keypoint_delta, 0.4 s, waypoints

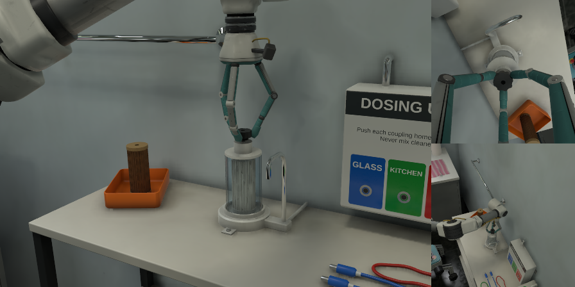R 47 263 950, 0 100 0, -99 0 -11, 29, tips 0 -21 198, 19 11 199, -17 10 199. Base. Camera 456, -1 28 96, 100 3 0

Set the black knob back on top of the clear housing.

R502501501471501466527501533t500516495i476487490m522484490 B500500500
